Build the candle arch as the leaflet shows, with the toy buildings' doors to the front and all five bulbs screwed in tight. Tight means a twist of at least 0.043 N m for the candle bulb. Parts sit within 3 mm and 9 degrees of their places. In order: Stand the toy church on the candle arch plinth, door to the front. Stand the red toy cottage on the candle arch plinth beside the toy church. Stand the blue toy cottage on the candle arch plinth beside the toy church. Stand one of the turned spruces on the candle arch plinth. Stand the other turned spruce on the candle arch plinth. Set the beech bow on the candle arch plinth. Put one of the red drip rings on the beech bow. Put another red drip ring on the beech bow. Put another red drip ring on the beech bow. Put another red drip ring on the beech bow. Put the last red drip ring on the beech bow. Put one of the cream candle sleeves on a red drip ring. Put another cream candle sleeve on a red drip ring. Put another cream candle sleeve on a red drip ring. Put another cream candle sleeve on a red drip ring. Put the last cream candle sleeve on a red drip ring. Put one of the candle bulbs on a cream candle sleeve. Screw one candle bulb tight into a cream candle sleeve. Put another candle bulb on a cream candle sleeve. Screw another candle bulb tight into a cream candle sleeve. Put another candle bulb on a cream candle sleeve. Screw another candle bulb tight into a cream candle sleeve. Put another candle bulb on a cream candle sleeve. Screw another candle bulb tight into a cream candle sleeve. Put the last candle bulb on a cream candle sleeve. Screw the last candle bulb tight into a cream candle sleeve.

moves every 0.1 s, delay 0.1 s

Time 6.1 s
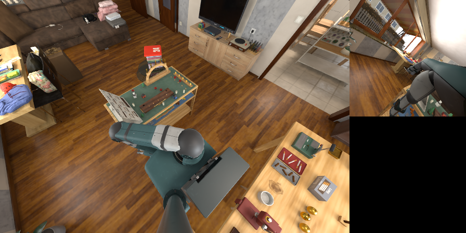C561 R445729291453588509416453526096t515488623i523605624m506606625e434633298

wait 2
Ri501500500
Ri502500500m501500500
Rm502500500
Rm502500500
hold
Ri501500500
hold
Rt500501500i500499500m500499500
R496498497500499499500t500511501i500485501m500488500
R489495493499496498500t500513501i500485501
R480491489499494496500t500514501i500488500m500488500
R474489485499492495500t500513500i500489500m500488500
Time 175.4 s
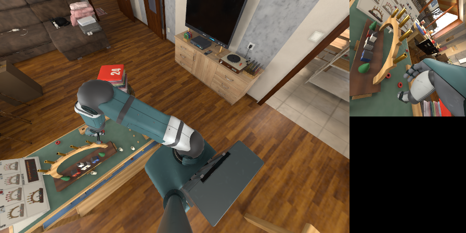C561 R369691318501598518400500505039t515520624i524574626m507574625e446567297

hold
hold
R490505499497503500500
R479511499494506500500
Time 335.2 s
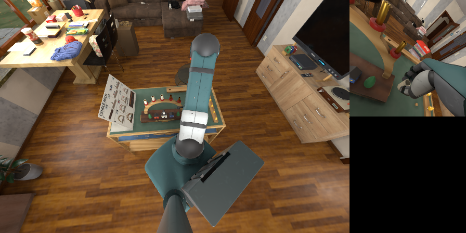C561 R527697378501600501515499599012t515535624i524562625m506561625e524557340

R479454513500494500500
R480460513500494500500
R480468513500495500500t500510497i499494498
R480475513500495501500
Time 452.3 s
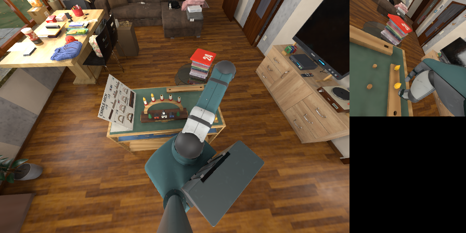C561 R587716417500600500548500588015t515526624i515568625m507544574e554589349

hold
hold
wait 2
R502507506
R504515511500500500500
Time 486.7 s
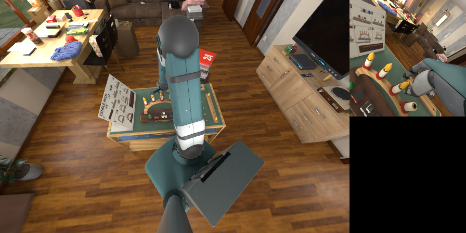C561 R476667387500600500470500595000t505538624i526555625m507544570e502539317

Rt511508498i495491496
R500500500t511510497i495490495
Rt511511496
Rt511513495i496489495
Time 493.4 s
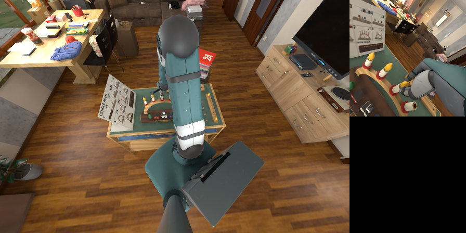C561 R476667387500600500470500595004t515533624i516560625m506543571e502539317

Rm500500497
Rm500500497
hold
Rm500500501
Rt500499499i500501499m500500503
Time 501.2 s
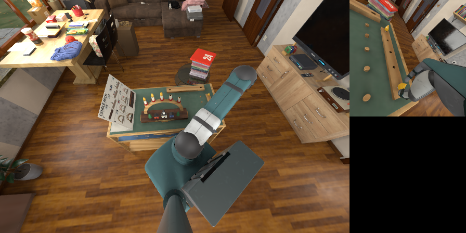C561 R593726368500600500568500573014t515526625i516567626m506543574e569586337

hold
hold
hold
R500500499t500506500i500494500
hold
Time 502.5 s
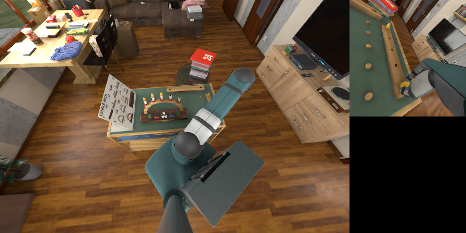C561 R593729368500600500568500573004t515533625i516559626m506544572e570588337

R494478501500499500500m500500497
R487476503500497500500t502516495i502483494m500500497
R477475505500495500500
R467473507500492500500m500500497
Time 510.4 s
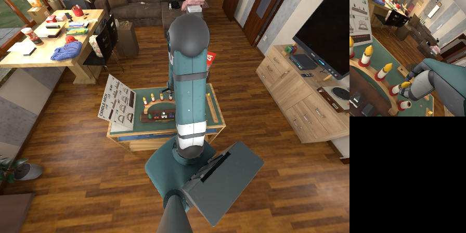C561 R492668389500600500484500599009t513529624i518563626m507545567e508539318

Rt492506500i507494500
Rt500508500i501492499m500500502
Rt508512499i495488497
Rt511513498i493486496
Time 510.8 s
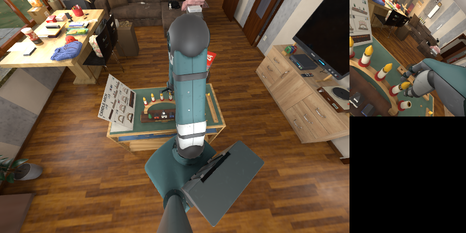C561 R492668389500600500484500599000t502536624i528557626m507545569e508539318

Rt512508499i495491497
hold
Rt512509498i497491496
Rt512511496i496490495m500500501
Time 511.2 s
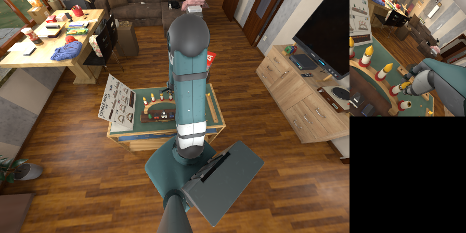C561 R492668389500600500484500599000t506536625i524555626m507545570e508539317

R500501500
Rt511513495i496488495
Rt510514495
Rt509515495i498487495
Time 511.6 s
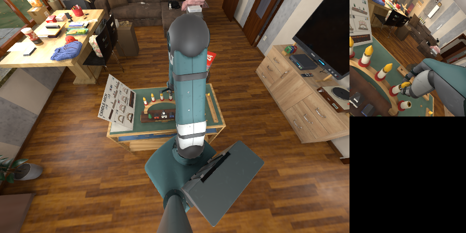C561 R492668389500600500484500599003t511533625i520558626m506545571e508539318

hold
Rt502500499i498502500
Rt501497499i499505500
Rt500496499
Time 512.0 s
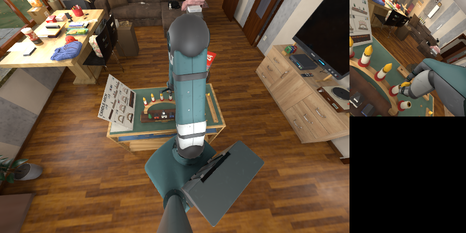C561 R492668389500600500484500599005t516532625i516559626m507545571e508539318

Rt496498500i503503500
Rt491501500i508500500
Rt487505500i511496500
Rt489507500i510494500
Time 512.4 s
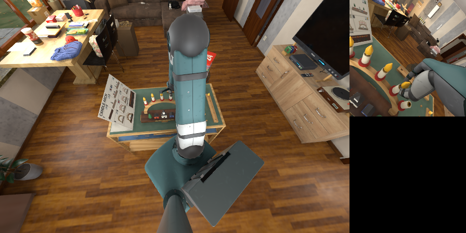C561 R492668389500600500484500599010t511529624i519563626m507545571e508539318

Rt496508500i504493499
Rt505511499i497490498
Rt511513498i494487496
Rt513508499i495490497
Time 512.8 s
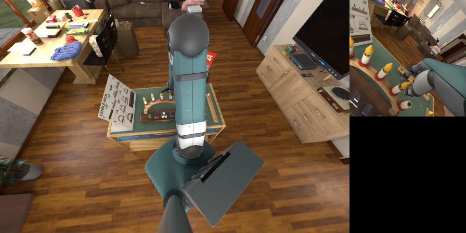C561 R492668389500600500484500599000t503537624i527555625m507545571e508539318

hold
Rt512508498i496491496
Rt511510497i495490495
Rt511511496
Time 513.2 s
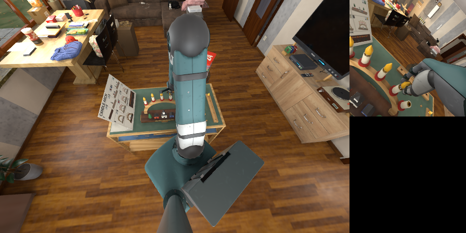C561 R492668389500600500484500599000t507536625i524556626m507545571e508539318

Rt511513496i496489495
Rt510514495i497488495
Rt509515495i498487495
hold
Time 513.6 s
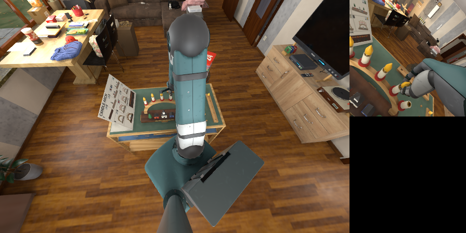C561 R492668389500600500484500599004t512533625i518559626m507545571e508539318

Rt502500499i498500500
R500500500t501498499i499503500
Rt501496499i499505500
Rt499498500i501504500
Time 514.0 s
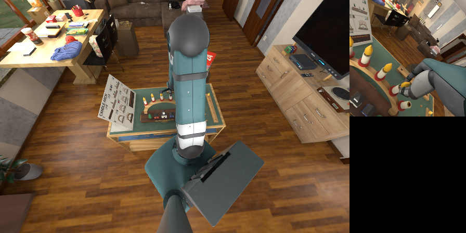C561 R492668389500600500484500599007t515531625i515561626m507545571e508539318

Rt493499500i506501500
Rt488503500i510497500
Rt488506500i511494500
Rt493507500i506493500
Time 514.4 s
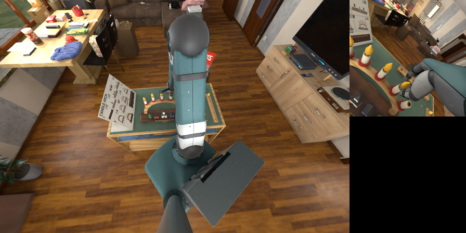C561 R492668389500600500484500599010t509529624i521563626m507545571e508539318

Rt502510499i500491498
Rt509513498i495488496
Rt511513498i494487496
Rt511508499i495491497
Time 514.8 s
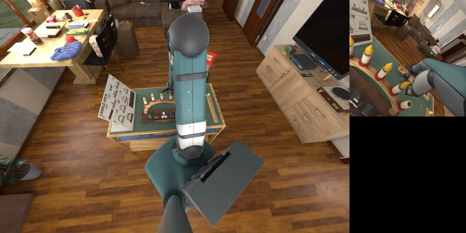C561 R492668389500600500484500599000t504538624i526555625m507545571e508539318

Rt512508499
Rt512509498
Rt512511496i496490495
R500501500i496489495
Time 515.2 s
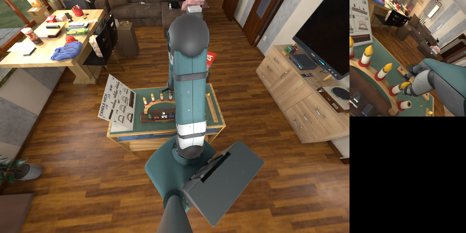C561 R492668389500600500484500599000t507535625i524556626m507545571e508539318

Rt511513495i496488494
Ri497487495
Rt509515495
hold
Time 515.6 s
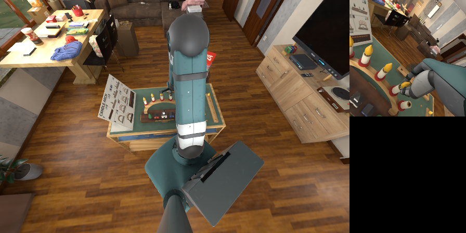C561 R492668389500600500484500599004t512533625i518559626m507545571e508539318

Rt501499499i499502500
Rt501496500i500505500
Rt500496500
Rt496498500i504502500
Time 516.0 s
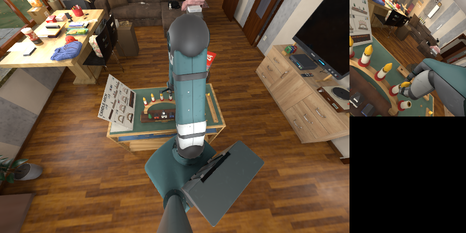C561 R492668389500600500484500599008t515531624i515561626m507545571e508539318

Rt490501500i509499500
Rt487505500i511495500
Rt490507500i508493500
Rt498509499i502492499
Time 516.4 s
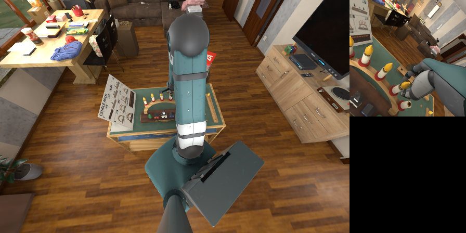C561 R492668389500600500484500599008t506530625i524562626m507545571e508539318

Rt506512498i496489497
Rt511513498i494487496
Rt512508499i495491497
hold
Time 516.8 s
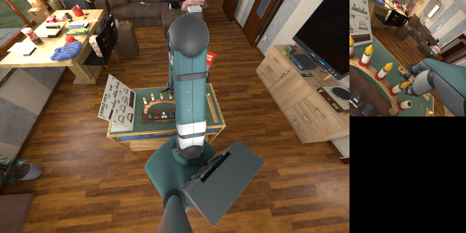C561 R492668389500600500484500599000t504538624i525555626m507545571e508539318

Rt511508498
Rt511510497i496490496
R500501500t512511496i496489495
Rt511513496i496489495
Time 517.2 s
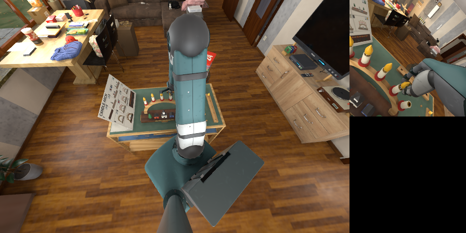C561 R492668389500600500484500599001t507535625i523556626m507545571e508539318

Rt511514495i497488495
hold
Rt508516495i499486495
Rt503500500i498501500
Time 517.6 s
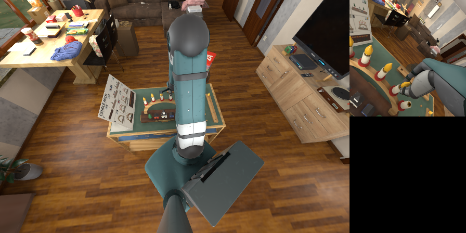C561 R492668389500600500484500599004t513532625i518559626m507545571e508539318

Rt501497500i498504500
Rt500496499i499505499
Rt498498499i502503499
Rt492500500i507501500
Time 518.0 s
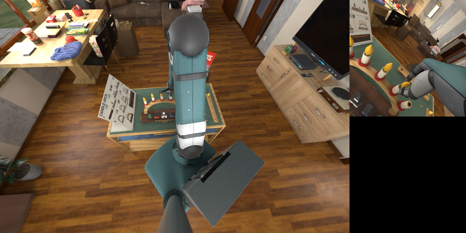C561 R492668389500600500484500599009t515530625i515562626m507545571e508539318

Rt488504500i511497500
Rt488506500i510494500
Rt495508500i505493500
Rt504510499i499490498
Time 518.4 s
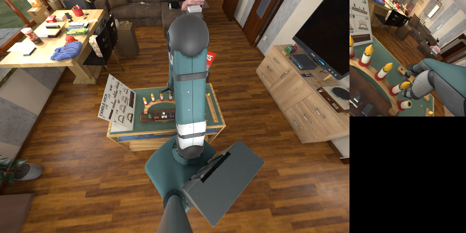C561 R492668389500600500484500599006t503532625i526560626m507545571e508539318

Rt510513498i494487496
Rt511512498i494487496
Rt511507499i495491497
Rt512508498
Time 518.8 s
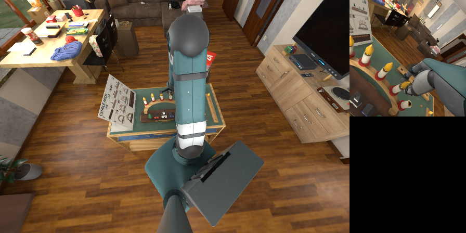C561 R492668389500600500484500599000t504538624i525555626m507545571e508539318

Ri496491496
Rt512511496i496490495
Rt511513496i496489495
Rt511514495i497488495
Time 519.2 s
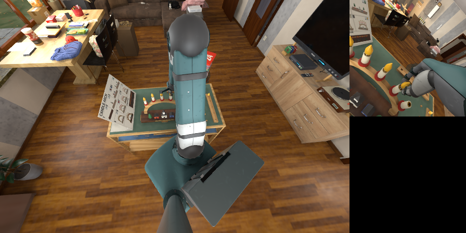C561 R492668389500600500484500599002t508534625i522557626m507545571e508539318

Ri498487495
hold
hold
Rt501499499i498503500
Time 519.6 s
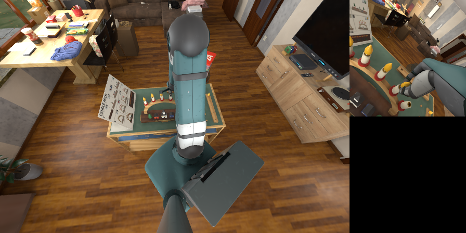C561 R492668389500600500484500599005t515532625i517558626m507545571e508539318

Rt501496499i499506500
Rt499497499
R500500500t494499500i505502500
Rt489502500i510498500
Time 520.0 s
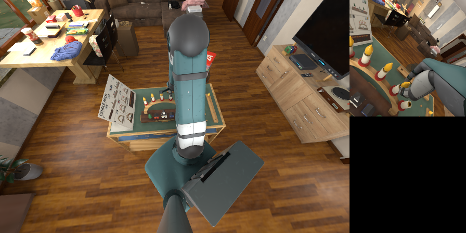C561 R492668389500600500484500599010t516529624i515563626m507545571e508539318

Rt488506500i512495500
Rt492507500i508493500
Rt500509500i501492499
Rt507512499i495488497
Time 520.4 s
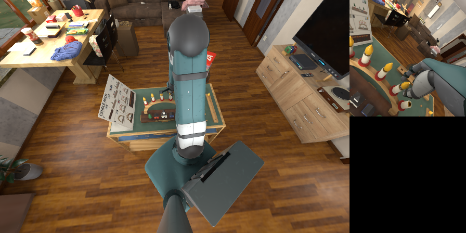C561 R492668389500600500484500599004t503533624i528559626m507545571e508539318

Rt511513498i493486496
Rt512508499i495491497
hold
Rt512508498i496491496
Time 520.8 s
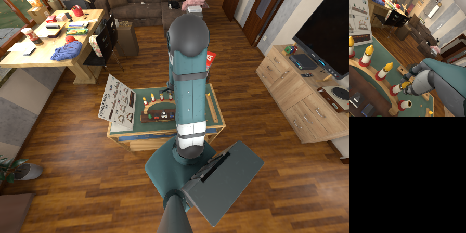C561 R492668389500600500484500599000t505538625i525555626m507545571e508539318

Rt512510496i496490495
Rt511511496i495489495
Rt511513495
Ri497487495
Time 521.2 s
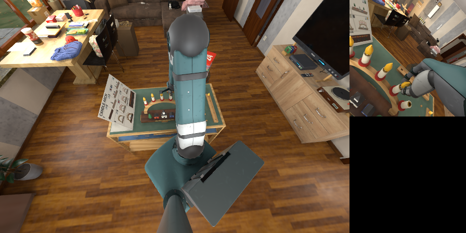C561 R492668389500600500484500599003t510534625i521557626m507545571e508539318

Rt508516495
hold
Rt501500499i498502500
Rt501497499i499505500
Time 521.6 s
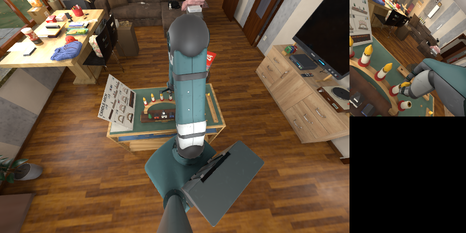C561 R492668389500600500484500599005t515532625i517558626m507545571e508539318

Rt500497499i499505499
Rt496498500i502503500
Rt491501500i508500500
R500501500t487504500i511496500
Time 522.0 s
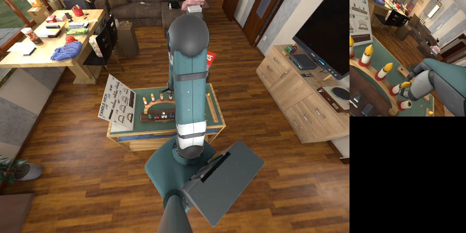C561 R492668389500600500484500599010t515529624i516563625m507545571e508539318

Rt489506500i510494500
Rt496508500i504493500
Rt505511499i497489498
Rt511513498i494486496
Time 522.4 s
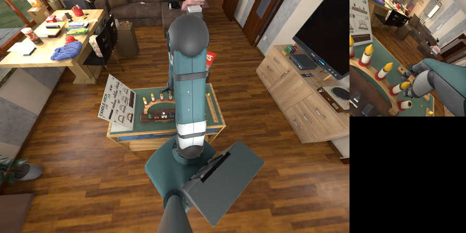C561 R492669389500600500484500599002t502534625i528558626m507545571e508539318

Rt513508499i495490497
hold
Rt512508498i496491496
R500500500t511510497i496490495
